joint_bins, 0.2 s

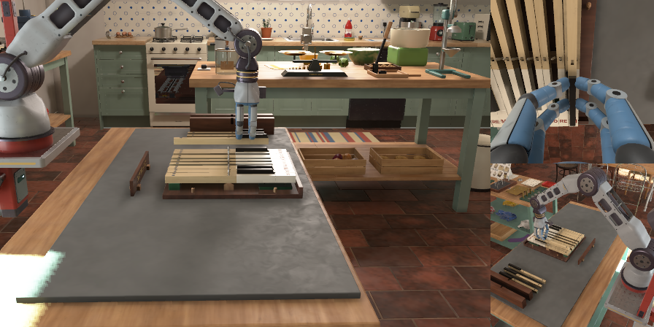R joints 3 43 84 1 55 -95, 918 -33 930, -2 1 -100, -2 100 1, 5, tips 18 -10 146, 18 11 146, -18 10 146, -18 -10 146. Torso joints 409. Base. Camera 866 -1403 1286, 4 95 -31, 100 -4 1

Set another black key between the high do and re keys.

135 129 127 128 128 121 0 128 128 128 128 128 128 128 128 128 128 128 128 128 128 128 128
